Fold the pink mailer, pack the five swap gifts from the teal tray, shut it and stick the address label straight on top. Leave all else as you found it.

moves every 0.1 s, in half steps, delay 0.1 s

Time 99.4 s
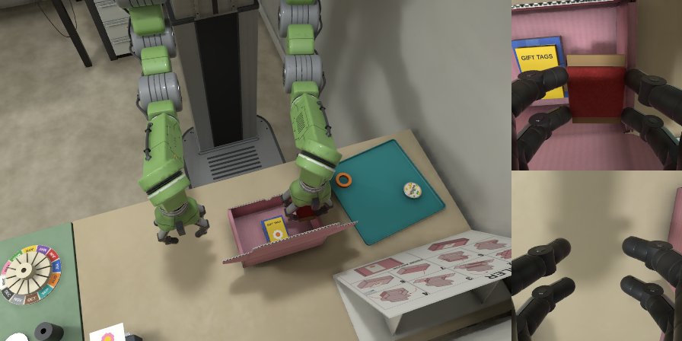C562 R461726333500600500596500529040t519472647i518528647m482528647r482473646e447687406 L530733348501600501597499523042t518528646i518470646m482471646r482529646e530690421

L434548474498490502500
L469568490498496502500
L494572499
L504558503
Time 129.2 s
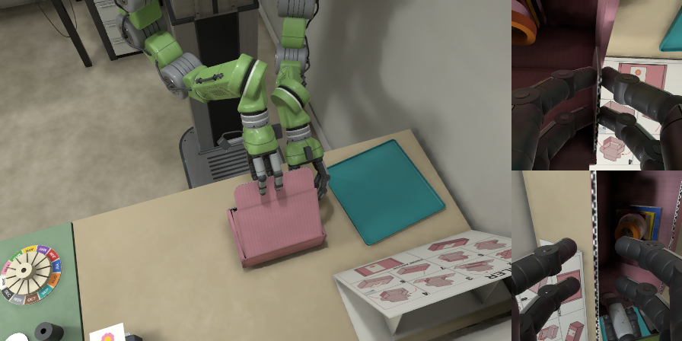C562 R511705354517582445475557578029t519477646i518523647m482523646r482477647e456701432 L541728357526568432594499535003t519511645i518492645m482490646r482508646e531722468

Lt500507498i500490503m500496499r500504499
Lt500509501i500490503m500496499r500506500
L500498502t500506503i500490503m500495500r500507502
Li500490502m500493501r500508502
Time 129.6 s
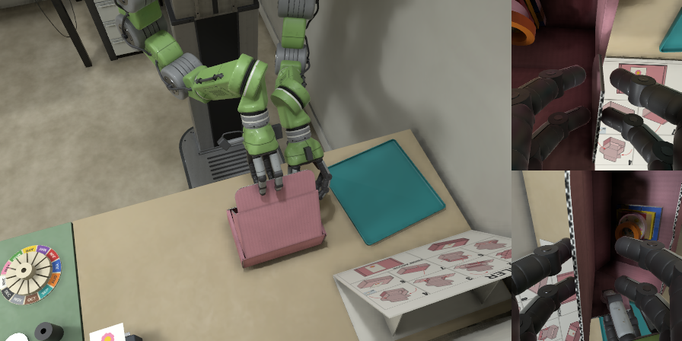C562 R511705354517582445475557578030t519477646i518523647m482523646r482477647e456701432 L541728357526568432594500535024t519520645i518480649m482486645r482514645e531722468

Li500490502m500493501
Li500490501m500493501
Li500490501m500493501
Li500489501m500493501
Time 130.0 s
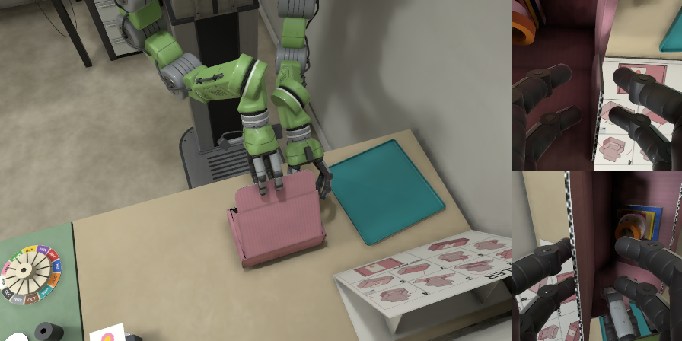C562 R511705354517582445475557578030t519477646i518523647m482523646r482477647e456701432 L541728357526568432594500535034t519520647i518470651m482479646r482519647e531722468

Li500489500m500493500
Li500489500m500493500
Li500489500m500493500
L498498500i500489499
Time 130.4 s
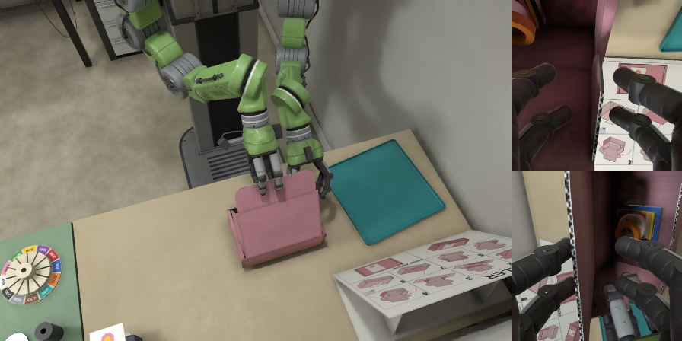C562 R511705354517582445475557578030t519477646i518523647m482523646r482477647e456701432 L541728357526568432594500535047t519520647i518457652m482471647r482519647e531722468

Li500489499
Li500489499
Rt500500501 Li500489498
Li500489498
